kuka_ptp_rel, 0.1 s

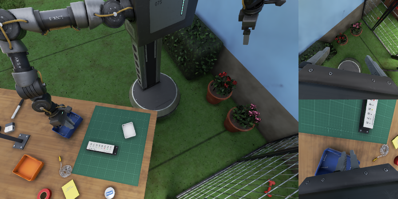R joints 32 107 -85 99 -18 13 18, 256 -685 85, 32 9 -94, 91 -32 28, 13. L joints 147 18 -126 134 -71 28 -137, 404 267 384, 14 39 -91, 59 -77 -24, 110. Torso joints 742. Base. Camera 701 -423 883, -41 21 -89, 50 87 -3

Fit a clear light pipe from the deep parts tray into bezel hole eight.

R: PTP_REL {A1 -1.13, A2 0.59, A3 -1.40, A4 1.09, A5 3.19, A6 -1.94, A7 -7.92}
